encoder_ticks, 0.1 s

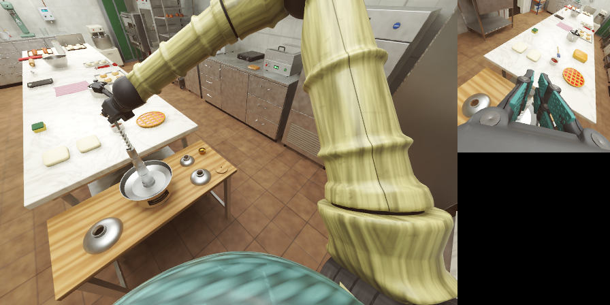R joints 132 10 53 105 55 23 88, 784 232 533, 60 57 -56, 68 -73 0, 12. Torso joints 770. Camera 129 -26 863, 69 -22 -69, -30 -95 0
3549,2166,2654,3243,2679,2306,3051,12,770

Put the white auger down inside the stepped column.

3473,2184,2680,3255,2583,2353,3085,0,770
